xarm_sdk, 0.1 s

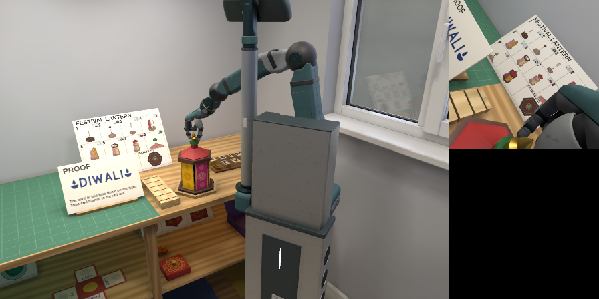R 65 498 238, 0 4 -100, 4 100 4, 15, tips 14 26 124, 15 68 125, 7 45 69. Base. Camera -1044 -347 729, 79 49 -37, 53 -85 -1
arm.set_servo_cartesian([65.0, 498.5, 237.5, 177.7, 0.0, 177.7])
arm.set_gripper_position(137)
arm.move_thumb(14.4, 26.0, 124.0)
arm.move_index(15.4, 68.2, 125.2)
arm.move_middle(6.6, 44.7, 69.4)
base.move(0.0, 0.0, 0.0)

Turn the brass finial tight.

arm.set_servo_cartesian([65.2, 498.5, 237.5, 177.6, 0.0, 177.7])
arm.set_gripper_position(107)
arm.move_thumb(1.4, 30.0, 124.0)
arm.move_index(28.3, 65.2, 125.2)
arm.move_middle(6.6, 44.7, 68.5)
base.move(0.2, 0.0, 0.0)
